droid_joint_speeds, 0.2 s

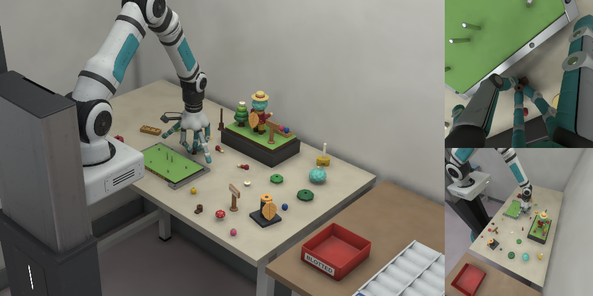R joints -12 44 104 0 31 15, 568 109 24, 0 0 -100, 100 -5 0, 16, tips 0 -16 147, 112 -36 130, 10 13 147, -10 13 147, -112 -36 130. Torso joints 710. Base. Camera -803 -1253 1176, 64 57 -51, 67 -74 2

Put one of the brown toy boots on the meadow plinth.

[0.00, 0.00, 0.00, 0.00, 0.00, 0.00, 0.99, 0.000, 0.025, 0.001, 0.000, 0.000, 0.000, -0.013, -0.016, 0.001, 0.014, -0.019, 0.001, 0.000, 0.000, 0.000, 0.000, 0.000, 0.000, 0.00]
